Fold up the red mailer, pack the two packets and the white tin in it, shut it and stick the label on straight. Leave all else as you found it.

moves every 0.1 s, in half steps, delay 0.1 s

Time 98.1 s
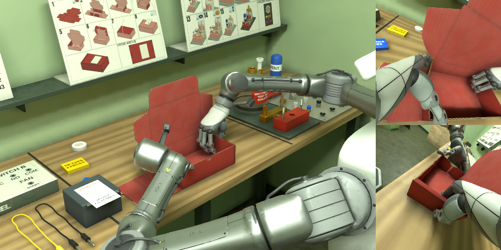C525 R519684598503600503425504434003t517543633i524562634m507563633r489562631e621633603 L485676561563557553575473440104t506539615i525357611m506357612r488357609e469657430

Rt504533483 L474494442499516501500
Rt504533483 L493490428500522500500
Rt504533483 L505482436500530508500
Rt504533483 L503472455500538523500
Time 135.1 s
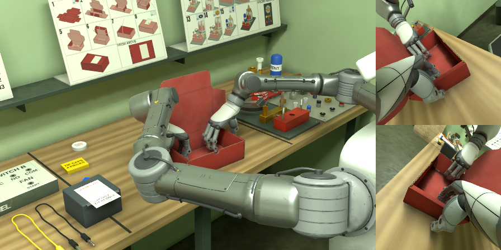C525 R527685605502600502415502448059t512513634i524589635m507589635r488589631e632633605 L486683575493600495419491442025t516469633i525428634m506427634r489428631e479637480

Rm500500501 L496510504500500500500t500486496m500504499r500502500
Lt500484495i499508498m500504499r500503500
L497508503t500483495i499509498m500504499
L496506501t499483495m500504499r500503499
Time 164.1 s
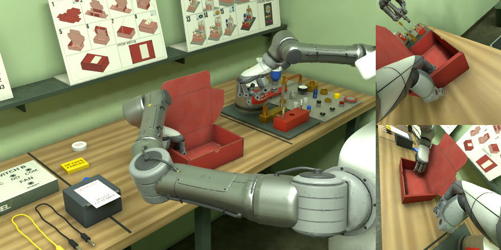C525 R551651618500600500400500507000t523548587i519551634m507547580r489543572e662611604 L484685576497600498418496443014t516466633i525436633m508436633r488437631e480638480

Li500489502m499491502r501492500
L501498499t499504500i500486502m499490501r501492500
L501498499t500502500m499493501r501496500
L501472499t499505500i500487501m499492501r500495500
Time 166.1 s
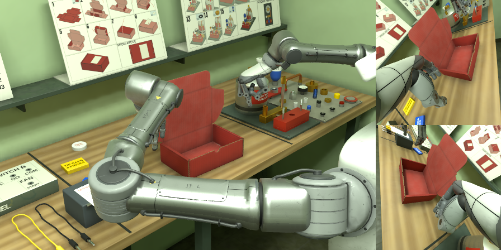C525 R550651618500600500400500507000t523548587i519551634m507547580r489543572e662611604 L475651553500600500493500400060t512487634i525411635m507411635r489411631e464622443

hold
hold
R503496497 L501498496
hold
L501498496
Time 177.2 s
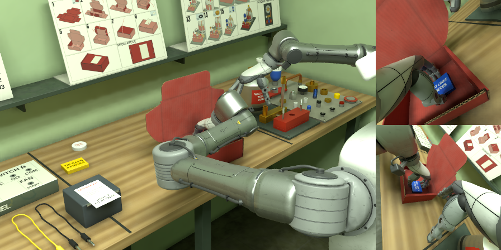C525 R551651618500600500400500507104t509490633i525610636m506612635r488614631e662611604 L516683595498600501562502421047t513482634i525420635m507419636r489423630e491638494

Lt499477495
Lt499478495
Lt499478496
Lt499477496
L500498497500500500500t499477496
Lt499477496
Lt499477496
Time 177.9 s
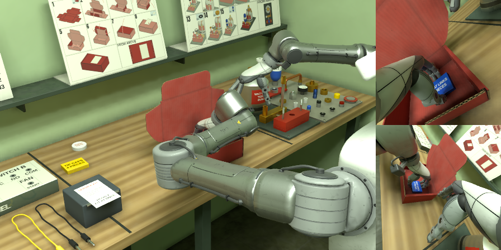C525 R551651618500600500400500507104t509490633i525610636m506612635r488614631e662611604 L516683595497600500562502421047t513482634i525420635m507419635r489422630e491638494

Lt499477495
R514498500500504500500 Lt499487498i499507499m500505499r500500501
R544496505500516500500 Lt500499500i500501500m500501500r500500501
R566496508500524500500 Lt500501500i500499500m500499500r500499500
R573496509500526500500 Lr500498500
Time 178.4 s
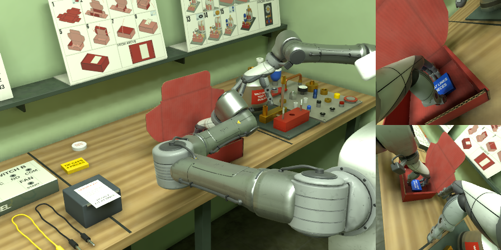C525 R555651619500600500401500512104t509490633i525610636m506613635r488614631e667610603 L515683595497600500562502421048t513483634i525419635m507419635r489423631e491638494

R572496510500526500500 Li500499500m500499500
R572496510500526500500 Lt500501500i500499500m500499500r500498500
R572498510501526499500 Lt499504500i500495500m500495500r500495500
R572496510501526499500 Lt499505500i500493500m500494500r500490500
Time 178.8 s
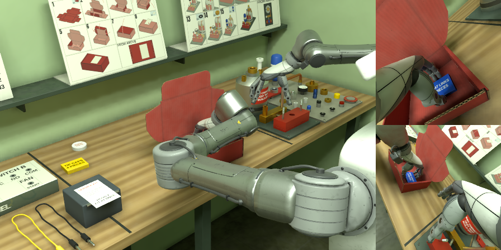C525 R571651622499600500405499532104t509490633i525610636m506613635r488614631e682606597 L516683595498600500562502421051t513484634i525418635m507417635r489421631e491638494

R572496510500528500500 L500486497500500497500t500503500
R573496509499526499500 L500460494500500494500
R573496509499526499500 L503438492t500499500r500498501
R572496510500526500500 L504424490
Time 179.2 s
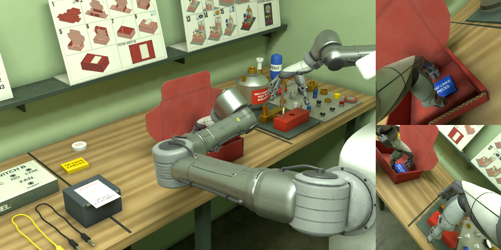C525 R587650625499600500414499550104t509490633i525610636m506613635r488614631e695601588 L516679594500600500562500421061t512488634i525411635m507411635r489411631e490637494

R558496508501522499500 L507420484
R530498502 L506422472e490452496
L495434455500502500500
L471456436500506500500
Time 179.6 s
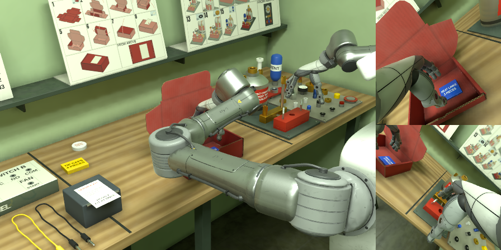C525 R599650627500600500422499563104t509490633i525610636m506613635r488614631e703596581 L517663591500600501562500421060t512488634i525411635m507411635r489410632e488628493

L453474423500508500500
R499496496500500500500 L443484416499508499500
L438488415497508500500
L440488416497508500500e454498411
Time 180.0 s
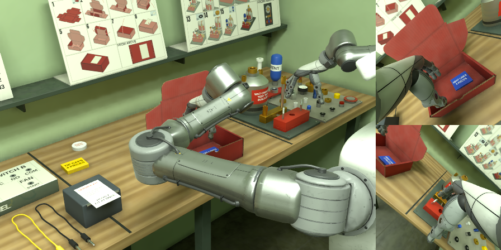C525 R599650627500600500422500563104t509490633i525610636m506613635r488614631e703597581 L508656576500600501558501418060t512488634i525411635m507411635r489410632e477626479

L440490416499508499500e457492402
L440490416499510499500
L438490415499510499500
L438490415499508499500
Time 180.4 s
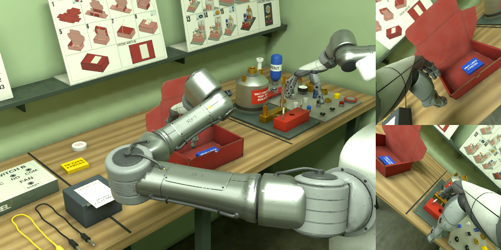C525 R599650627500600500422500563104t509490633i525610636m506613635r488614631e703597581 L495654558500600501552501415060t512488634i525411635m507411635r489410632e468624458

L438490415500508500500
L440488416499508501500
L440488416497508500500
L441488415499508499500
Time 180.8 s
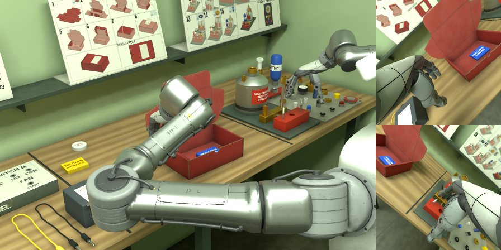C525 R599650627500600500422500563104t509490633i525610636m506613635r488614631e703597581 L482652540499600501546501411060t512488634i525411635m507411635r489410632e464623435

L452490432500506500500e505478417
L476494464e503486458
hold
L500500500
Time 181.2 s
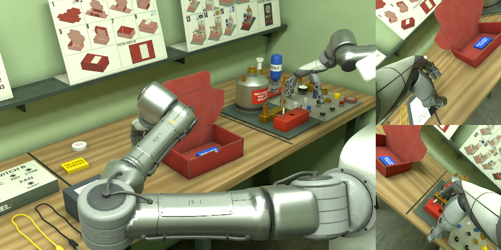C525 R599650626500600500422500563104t509490633i525610636m506613635r488614631e703597581 L472650527499600501542501409060t512488634i525411635m507411635r489410632e464620418

hold
hold
hold
B506504498
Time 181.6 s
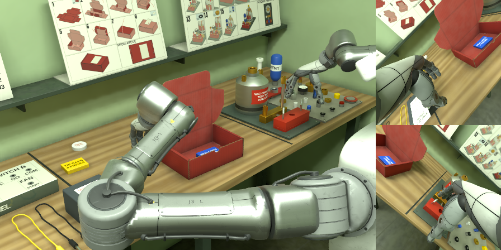C525 R599650627500600500422500563104t509490633i525610636m506613635r488614631e703597581 L472650527500600500543501410060t512488634i525411635m507411635r489410632e464620418

B517512493
B529520488
B539526485
B545531482
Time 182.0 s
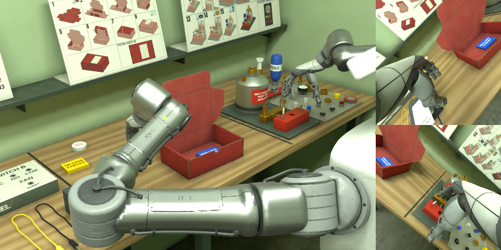C525 R595650628500600500423500564104t509490633i525610636m506613635r488614631e697597581 L466650531499600500541501409060t512488634i525411635m507411635r489410632e455620423

B547532481
B545531482
B539527485
B530520488
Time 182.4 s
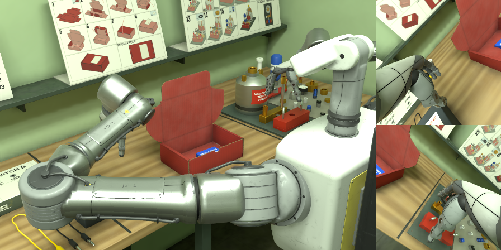C525 R580650635500600500427500568104t509490633i525610636m506613635r488614631e681597582 L446650545500600500536500407060t512488634i525411635m507411635r489410632e430620437

B518512493
hold
hold
hold
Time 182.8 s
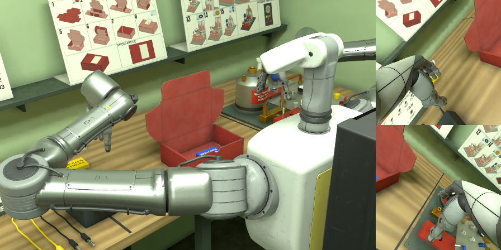C525 R573650638500600500428500570104t509490633i525610636m506613635r488614631e674597582 L438651551500600500534500406060t512488634i525411635m507411635r489410632e420619443

hold
hold
hold
hold
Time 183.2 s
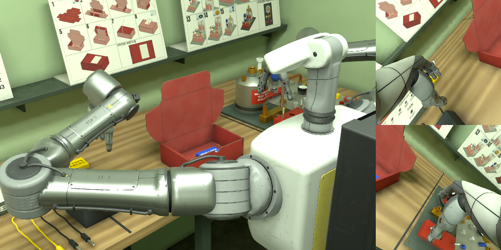C525 R574650638500600500428500570104t509490633i525610636m506613635r488614631e674597582 L439650551500600500534500406060t512488634i525411635m507411635r489410632e420620443

hold
hold
hold
L471512522500492500500t500502500i500497500m500497500r500497500
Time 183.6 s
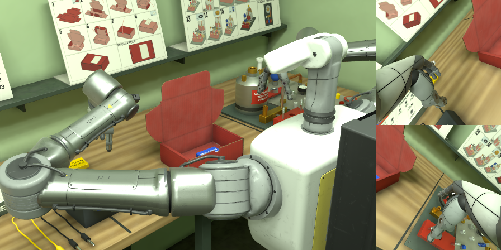C525 R574650638500600500428500570104t509490633i525610636m506613635r488614631e674597582 L439650551500600500534501406060t512488634i525411635m507411635r489410632e420620443

L442524545500482500500t499506500i500494500m500494500r500494500
L430530556500478500500t499507500i500493500m500492500r500493500
L430532556500478500500
L430530556502480501500
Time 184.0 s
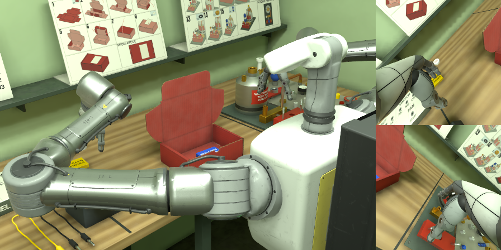C525 R574650638500600500428500570104t509490633i525610636m506613635r488614631e674597582 L429655559500600500543500410071t511493634i525405635m507405635r489405632e420623450

L430532556502480501500
L433538556502480501500
L438544555502482504500e512524560
L449554549502490504500e513524550
